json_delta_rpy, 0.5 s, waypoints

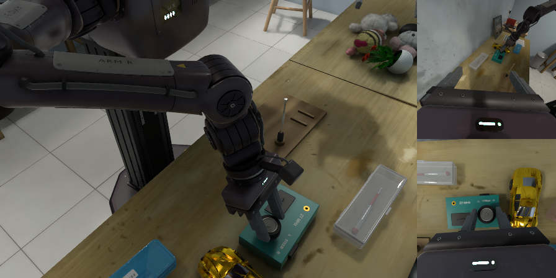R 509 -235 71, 40 0 -92, 0 -100 0, 43. L 502 250 270, 28 -88 -39, -94 -33 7, 110. Base. Camera 633 -543 619, -44 54 -72, 80 59 -5

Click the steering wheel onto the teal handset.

{"right": {"position": {"x": 0.5, "y": -0.1, "z": -3.8}, "grip": 0.30}, "left": {"rotation": {"roll": 0.0, "pitch": -0.1, "yaw": 0.0}}, "base": {"forward": -0.1, "left": 0.0, "turn_left": 0.0}}
